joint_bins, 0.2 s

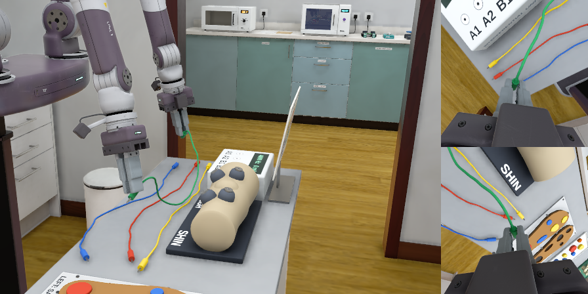R joints 0 12 64 88 -87 13 23, 418 -238 926, 25 -22 -94, 84 -44 32, 11. L joints 3 10 65 90 -50 6 -2, 392 224 919, 18 9 -98, -73 -66 -19, 11. Torso joints 806. Base. Camera 781 -1132 1323, -19 93 -31, 98 20 2

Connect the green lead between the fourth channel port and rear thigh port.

123 128 109 134 144 111 129 0 126 129 120 129 141 110 133 0 128 128 128 128
